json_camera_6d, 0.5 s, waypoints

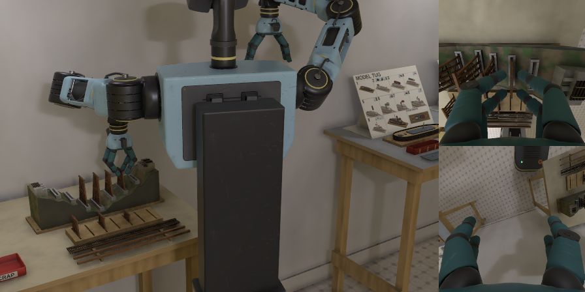R 159 -288 1937, 0 94 34, -97 8 -21, 112, tips 19 -66 131, 19 66 131, -19 66 131, -19 -66 131. L -333 80 1992, -1 94 33, 85 -17 50, 16, tips 19 16 131, 19 -16 131, -19 -16 131, -19 16 131. Base. Camera 881, 0 -94 -34
{"right": {"position": [0.159, -0.288, 1.937], "rotation": [0.225, 0.330, -0.917, -0.974, 0.076, -0.212], "gripper": 0.112, "thumb": [0.019, -0.066, 0.131], "index": [0.019, 0.066, 0.131], "middle": [-0.019, 0.066, 0.131], "ring": [-0.019, -0.066, 0.131]}, "left": {"position": [-0.333, 0.080, 1.992], "rotation": [-0.530, -0.288, 0.797, 0.848, -0.169, 0.503], "gripper": 0.016, "thumb": [0.019, 0.016, 0.131], "index": [0.019, -0.016, 0.131], "middle": [-0.019, -0.016, 0.131], "ring": [-0.019, 0.016, 0.131]}, "base": [0.000, 0.000, 0.000]}

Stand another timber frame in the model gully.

{"right": {"position": [0.160, -0.288, 1.937], "rotation": [0.225, 0.331, -0.917, -0.974, 0.076, -0.212], "gripper": 0.112, "thumb": [0.019, -0.066, 0.131], "index": [0.019, 0.066, 0.131], "middle": [-0.019, 0.066, 0.131], "ring": [-0.019, -0.066, 0.131]}, "left": {"position": [-0.355, 0.052, 1.928], "rotation": [-0.537, -0.286, 0.794, 0.844, -0.184, 0.504], "gripper": 0.017, "thumb": [0.019, 0.017, 0.131], "index": [0.019, -0.016, 0.131], "middle": [-0.019, -0.017, 0.131], "ring": [-0.019, 0.016, 0.131]}, "base": [0.000, 0.000, 0.000]}
